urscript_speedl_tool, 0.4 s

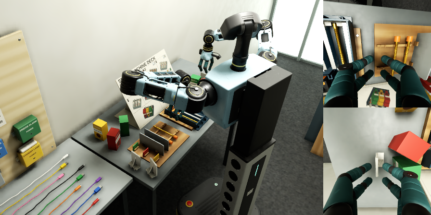R 283 1030 1663, 0 100 0, -59 0 -81, 22, tips 18 -19 131, 19 19 131, -19 19 131, -19 -19 131. L 82 1058 1241, -11 98 -15, -58 -19 -79, 15, tips 19 16 131, 19 -16 131, -19 -15 131, -19 15 131. Base. Camera 1948, 0 63 78, 100 -1 0

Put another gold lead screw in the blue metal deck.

speedl(in_tool([0.000, 0.001, 0.000, 0.00, 0.00, 0.00]), a=5) # right
rq_move(205) # right
set_thumb([0.000, 0.000, 0.000]) # right
set_index([0.000, 0.000, 0.000]) # right
set_middle([0.000, 0.000, 0.000]) # right
set_ring([0.000, 0.000, 0.000]) # right
speedl(in_tool([-0.014, 0.091, 0.079, -0.24, -0.02, -0.01]), a=5) # left
rq_move(221) # left
set_thumb([0.000, 0.000, 0.000]) # left
set_index([0.000, 0.000, 0.000]) # left
set_middle([0.000, 0.000, 0.000]) # left
set_ring([0.000, 0.000, 0.000]) # left
set_base([0.000, 0.000, 0.000])
